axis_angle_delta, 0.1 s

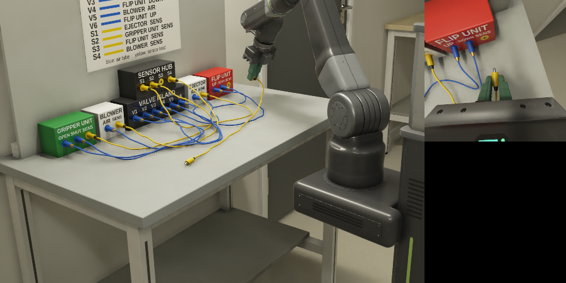R 680 -263 84, 40 -3 -92, -7 -100 0, 13. Base. Camera -733 1213 589, 70 -63 -35, -68 -73 -4

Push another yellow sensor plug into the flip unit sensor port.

position: 2.8 -0.1 -2.4; rotation: 0.03 -0.05 1.00 8.5; gripper: 0.0
base: 0.0 0.0 0.0
